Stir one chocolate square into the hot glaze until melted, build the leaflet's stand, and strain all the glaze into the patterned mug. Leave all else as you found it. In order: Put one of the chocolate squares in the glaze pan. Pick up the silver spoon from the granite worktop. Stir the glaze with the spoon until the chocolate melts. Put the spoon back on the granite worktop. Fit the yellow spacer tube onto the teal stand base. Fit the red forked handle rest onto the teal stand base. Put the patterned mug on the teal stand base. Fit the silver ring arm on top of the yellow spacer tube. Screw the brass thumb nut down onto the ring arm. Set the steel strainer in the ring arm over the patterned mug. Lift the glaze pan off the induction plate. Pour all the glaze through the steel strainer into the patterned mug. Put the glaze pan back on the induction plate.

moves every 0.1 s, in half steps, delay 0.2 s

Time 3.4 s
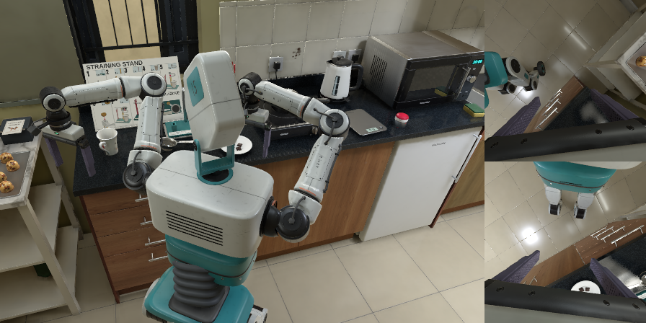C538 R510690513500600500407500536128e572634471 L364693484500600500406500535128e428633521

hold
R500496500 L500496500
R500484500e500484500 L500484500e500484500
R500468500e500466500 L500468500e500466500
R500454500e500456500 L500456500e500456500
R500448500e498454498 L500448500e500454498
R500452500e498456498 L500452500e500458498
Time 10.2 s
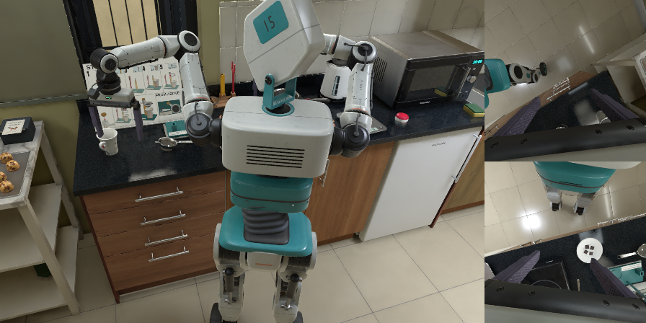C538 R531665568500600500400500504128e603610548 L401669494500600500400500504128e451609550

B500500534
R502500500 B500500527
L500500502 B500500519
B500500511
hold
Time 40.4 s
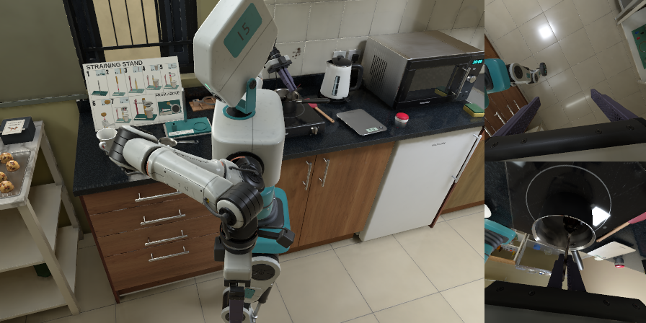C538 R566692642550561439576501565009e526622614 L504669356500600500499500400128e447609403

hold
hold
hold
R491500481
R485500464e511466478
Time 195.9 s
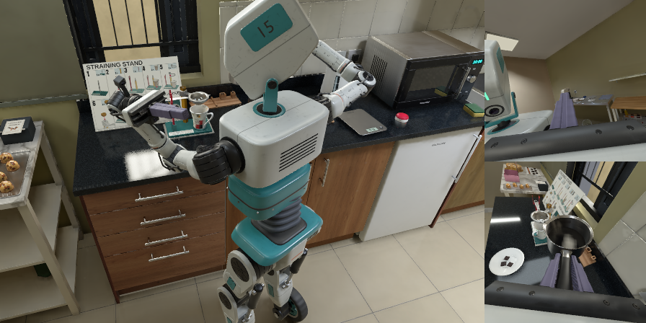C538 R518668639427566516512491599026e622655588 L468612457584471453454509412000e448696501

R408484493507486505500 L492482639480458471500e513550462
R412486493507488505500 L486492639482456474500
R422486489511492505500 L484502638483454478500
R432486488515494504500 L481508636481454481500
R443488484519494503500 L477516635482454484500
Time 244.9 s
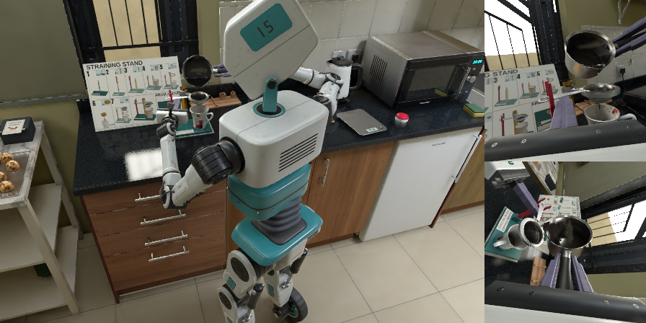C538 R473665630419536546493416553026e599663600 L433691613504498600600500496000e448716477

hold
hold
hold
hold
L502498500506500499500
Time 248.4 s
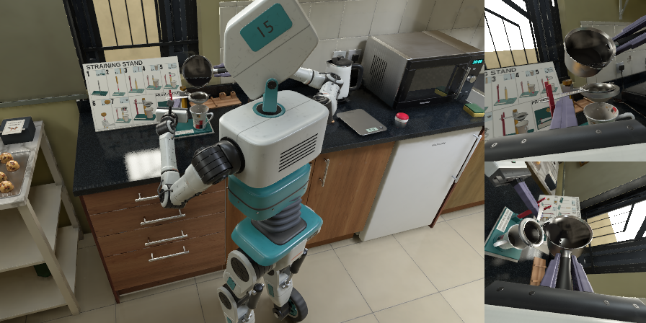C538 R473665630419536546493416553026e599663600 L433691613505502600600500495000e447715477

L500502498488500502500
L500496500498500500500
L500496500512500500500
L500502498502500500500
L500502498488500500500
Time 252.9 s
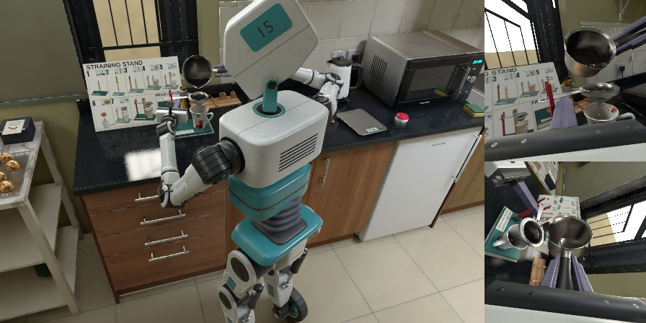C538 R473665630419536547493415553026e600663600 L433691613504502600600500496000e447715477

L500502498494500499500
L500498498
L502496500506500501500
L500500500510500501500
L500502498494500501500
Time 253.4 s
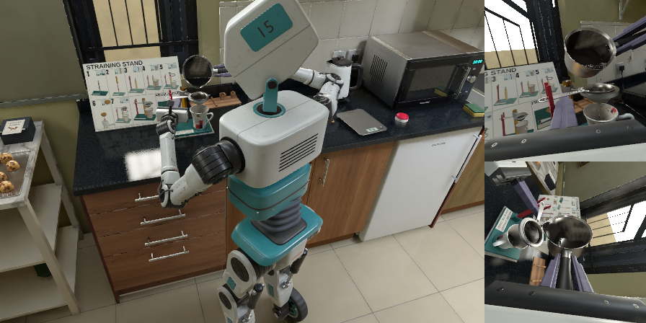C538 R473664630419536547493415553026e600663600 L433691613505502600600500495000e447715477

L500498498490500499500
L500496500506500499500
R500496500501498504500
L500504498494500501500
hold
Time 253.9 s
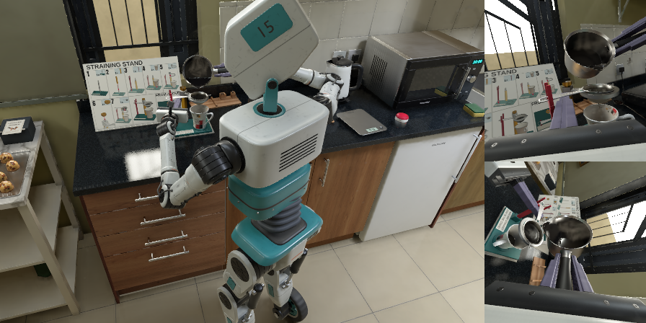C538 R473664630419535547493415553026e600663600 L433691613505499600600500495000e446715476

L502494500506500499500
L498498500510498499500
L498502498494498501500
L502500498
L502496500506500499500
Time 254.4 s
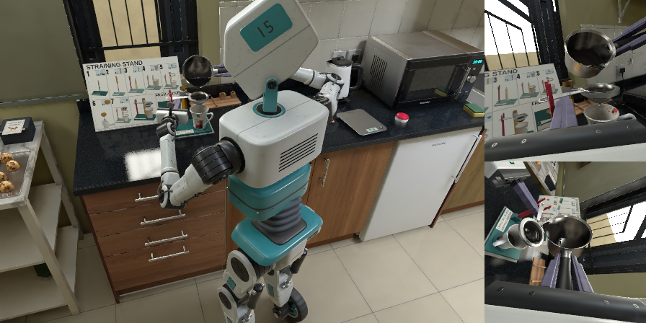C538 R473665630419535546493415553026e600663600 L433692613504499600600500496000e446715476

L500498500510500499500
L498502498494500501500
hold
L502496500506500499500
R500496498 L500498500510500499500
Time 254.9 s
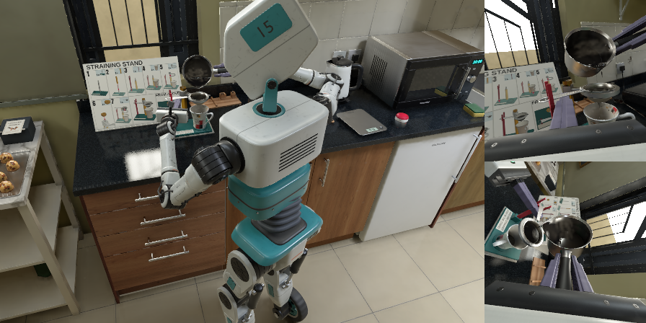C538 R473665630419535546493415553026e600663600 L433691613504502600600501496000e447715477

L498502498494500501500
hold
L502496500506500499500
L500498502514500498500
L498502500502500500500
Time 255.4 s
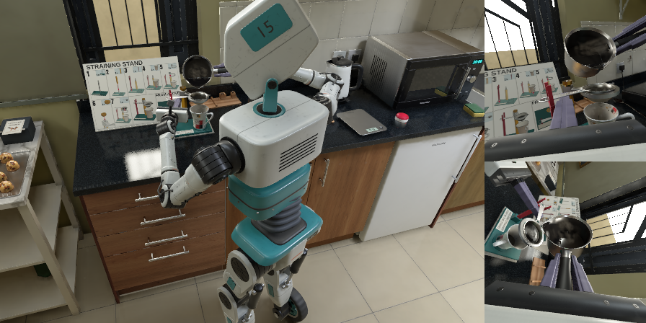C538 R473664630419535546493415553026e600663600 L433691613504501600600500496000e447715477

L500500498494500501500
L500498498
L500500498498500500500
hold
hold
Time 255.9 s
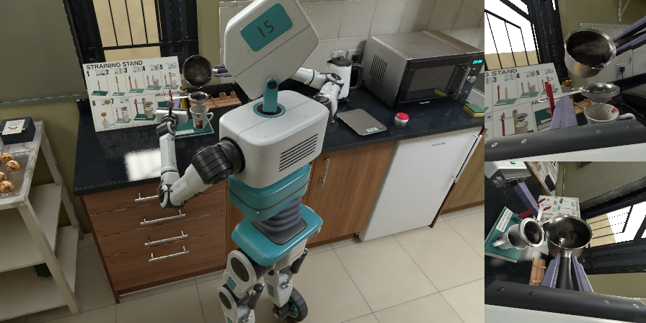C538 R473664630419535546493415553026e600663600 L433691613504500600600500496000e446715476

hold
hold
hold
hold
hold
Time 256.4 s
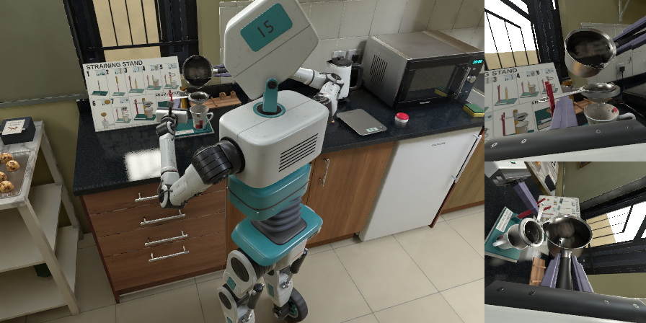C538 R473665630419535546493415553026e600663600 L433691613504500600600500496000e446715476

hold
hold
hold
hold
L504494501512500500500e488496490
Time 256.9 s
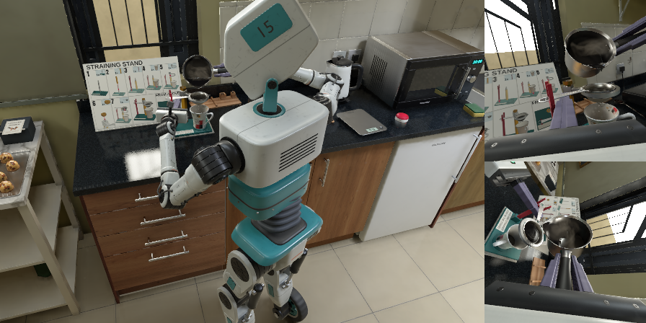C538 R473665630419535546493415553026e600663600 L433691613504500600600500496000e446715476

L504494501520500499500
L498500498504500499500
L498502498484500500500
L499502496474500502500
L499504496476500501500
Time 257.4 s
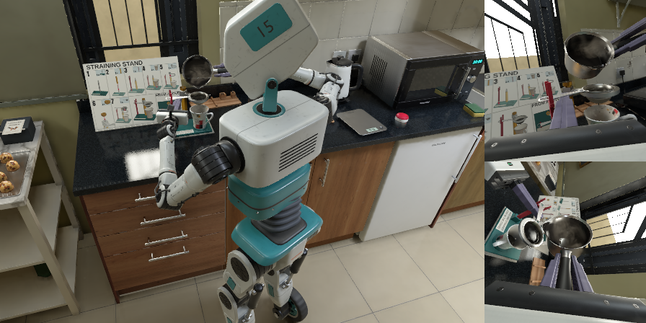C538 R473665630419535546493415553026e600663600 L433691613505496600600500495000e444714475

L498500498496498501500
L502496502518500499500
R500496500502500502500 L505496503526502498500
L500494500524500499500e473492482
L498498498504498499500
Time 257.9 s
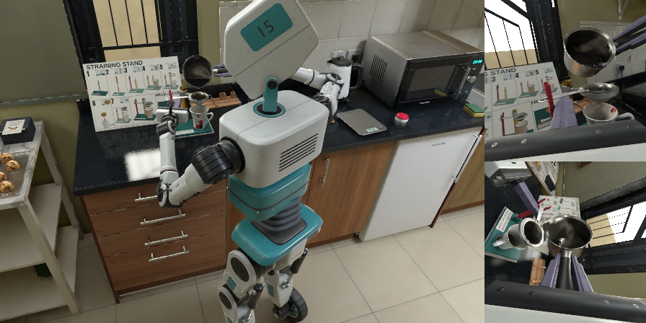C538 R473665630419535546493415553026e600663600 L433691613505499600600500495000e445714476

R500496498501498504500 L497502496484500500500
L502502498474500502500
L499504496476498501500
R500496500 L498500498496500499500
L498496502516500500500
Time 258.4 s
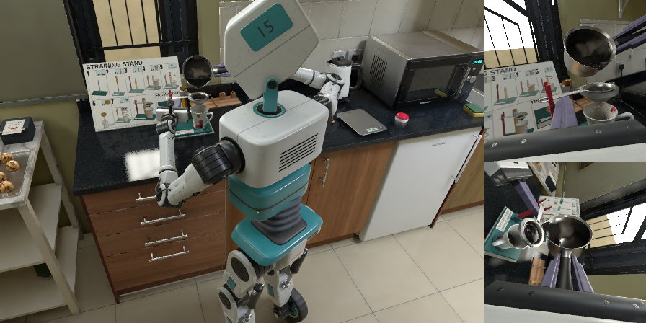C538 R473664629418535546493415552026e600663600 L433691613504506600600500496000e444714476

L500496502526500500500
L502494502526500498500e471490480
L500498498506500499500
L499502496482500501500
R500496500503500504500 L501502496474500502500
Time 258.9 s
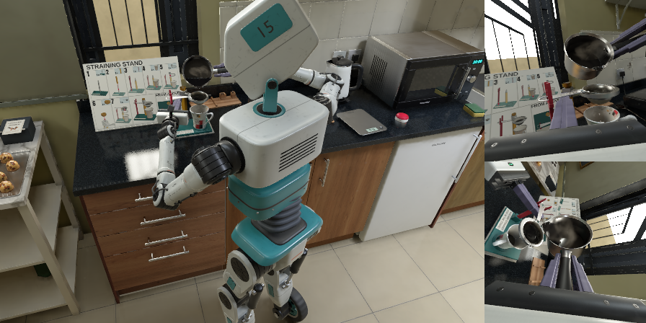C538 R473664630418535546492415552026e600663600 L433691614504492600600500496000e442713474

L498504498476498501500
R500496498 L498500500496500501500
L500496502516500500500
L502496500526500498500
L502494500524500499500
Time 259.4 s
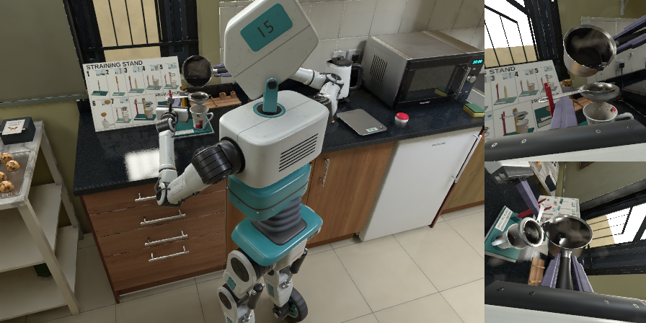C538 R473664630418535546493414551026e600663600 L433691613504505600600500496000e444713477

L498498500504500499500e487492494
L500502498484500500500
L501504496474500502500
L499506496476500501500
L498500498496500501500
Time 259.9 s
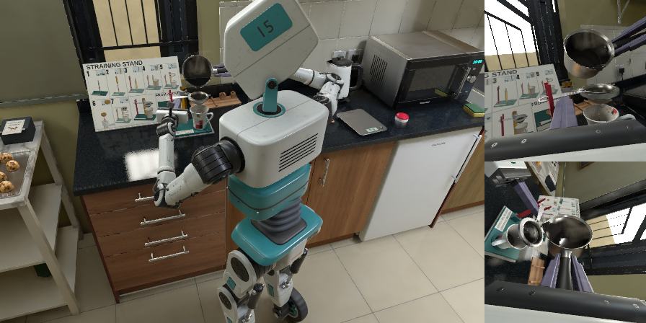C538 R473664630418534546493414551026e600663600 L433691613505501600600500495000e442713475

L500496502518500499500
L502494502526500498500
R500496500503498504500 L500494500524500499500
L500498500504500499500
L498504498484500500500
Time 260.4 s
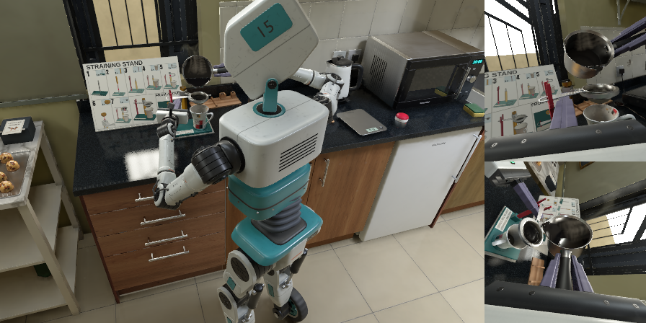C538 R473664630418534546493414551026e600663600 L433691613505495600600500495000e442713475

L499502496474500502500
L497506496476498501500
L498500498496498501500
L502494502516500500500
L504494501526502498500
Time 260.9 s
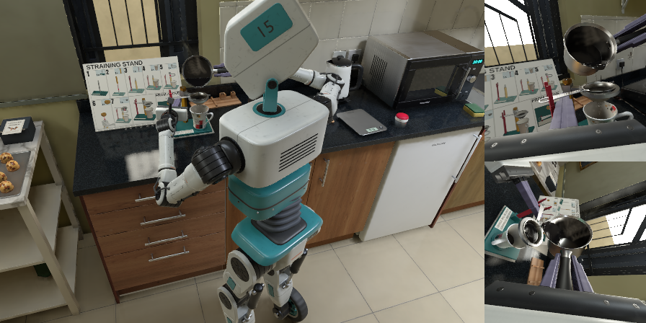C538 R473664630418534546492414550026e600663599 L433691613504508600600500496000e443713477

L500494500524500499500
L498500498506498499500
R500496500 L500502498484500500500
L500502498474500502500
L497504496476500501500
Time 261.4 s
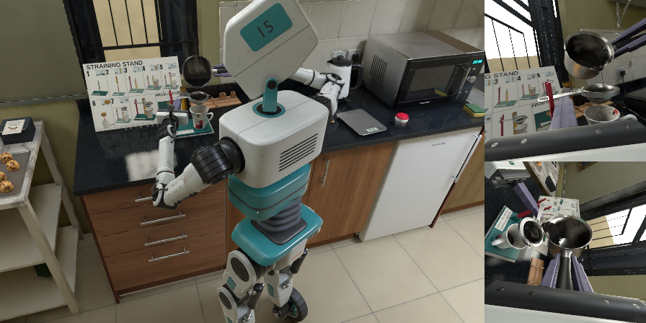C538 R473664630418534545492414550026e600663599 L433691613504495600600500496000e442713474

R500496498 L498502498496500501500
L500496500514500500500
L500498500514498498500
L500498500
hold
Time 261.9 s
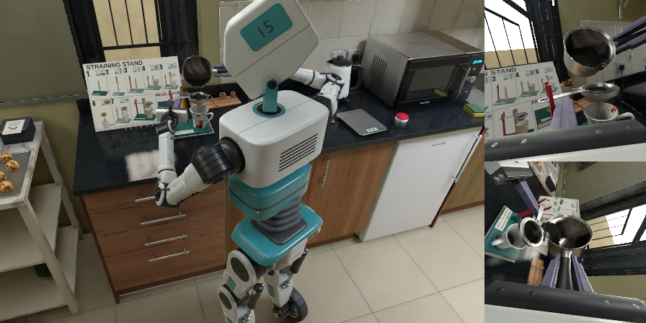C538 R473664630418534545492414550026e600663600 L433691613504502600600500496000e443713476

hold
hold
L502496500508502501500
L502496500512502500500
L500500498496500501500
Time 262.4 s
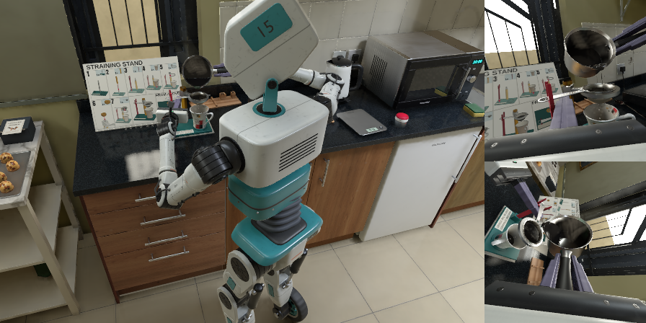C538 R473664630418534545492414550026e600663600 L433691613504498600600500496000e443714475

L500502498480500501500
L502500500496500501500
L500496502518500499500
L498502498502500500500
L497502496482498501500
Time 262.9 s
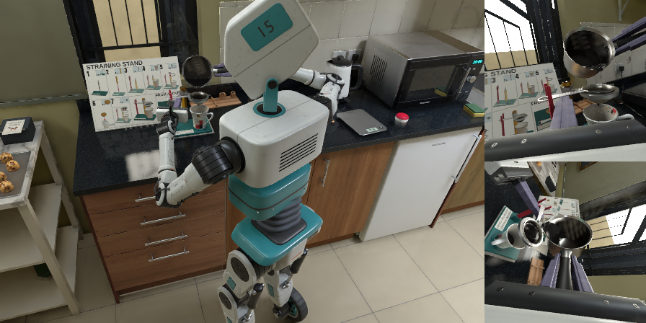C538 R473664630418534545492414550026e600663600 L434691614505497600600500495000e443713475

L502498498496498501500
L500496500518500499500
L498502500504500499500
L497504496484500500500
L504496499498500500500
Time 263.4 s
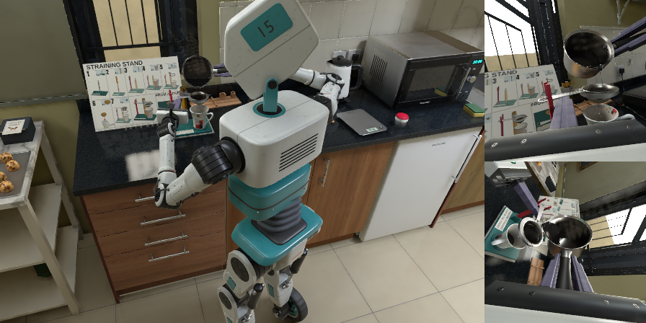C538 R473664630418534545492414550026e600663600 L433691613504497600600500496000e443714475

L500494502518500499500
R498496498502498502500 L498502498502500500500
L497502496482500501500
R502496500501500504500 L502498500496500501500
R502496500 L500496502518500499500
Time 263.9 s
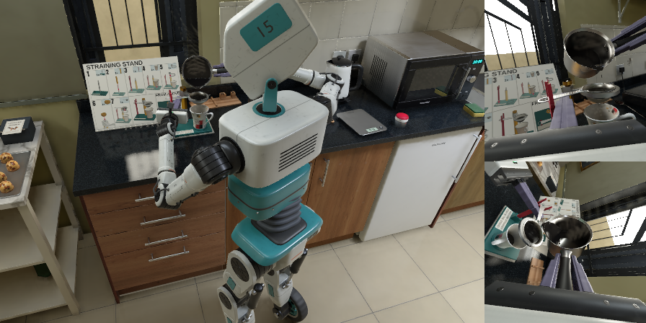C538 R472664630417534545491414550026e600663600 L433691613505501600600500495000e443714475

L498502498504500499500
L497502496482498501500
L502498500496498501500
L500496502518500499500
L498502498504500499500
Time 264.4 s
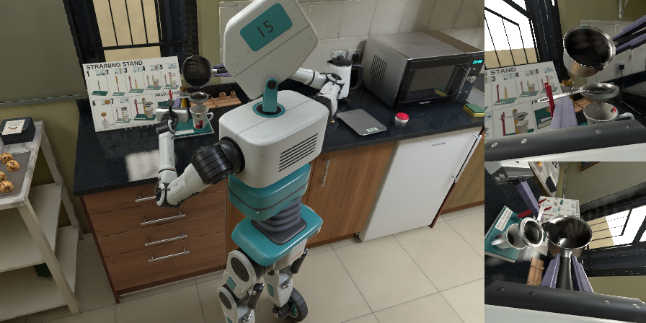C538 R473664630417534545492414550026e600663600 L433691613504504600600500496000e444714476

L497502494484500500500
L502498498496500501500
L500494502518500499500
L500502500504500499500
L497502496482498501500
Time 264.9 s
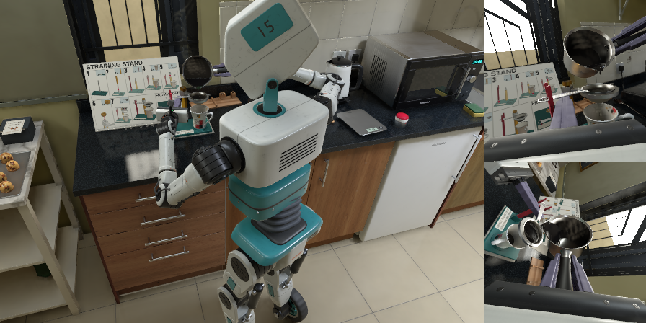C538 R473664630417534545492414550026e600663599 L433691613505500600600500495000e444714476

L502498500496500501500
L500496502518500499500
L498502498504500499500
L497502496482500501500
L502496500496500501500
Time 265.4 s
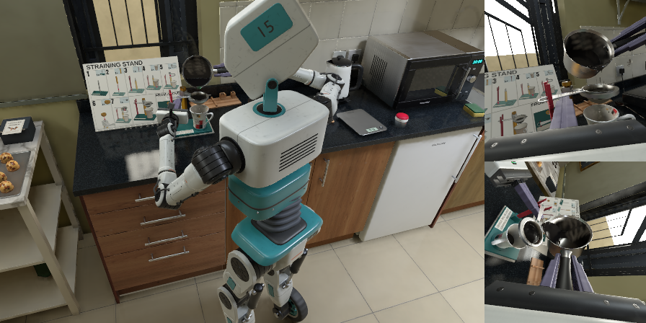C538 R473664630417534545492414550026e601663599 L433691613505497600600500495000e443714475

L500496502518500499500
L500504498504500499500
L497502496482498501500
L502496500496498501500
L500494502518500499500
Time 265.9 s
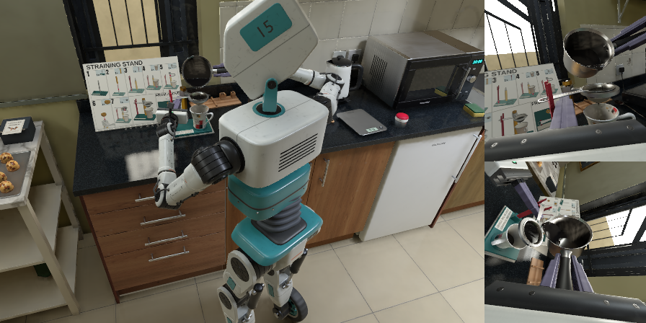C538 R472664630417534545492414550026e600663599 L433691613505501600600500495000e443714475

L498504498504500499500
L495504497484500500500
L502498498496500501500
L502494502518500499500
L500502500504500499500
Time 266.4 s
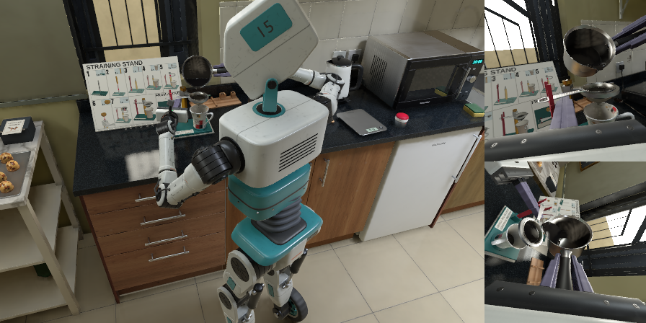C538 R473664630417534545492414550026e600663600 L433691613505503600600500495000e444714476

L495502497482498501500
L500498498496500501500
L500494502520500499500
L498500500512500498500
L497502496494498499500
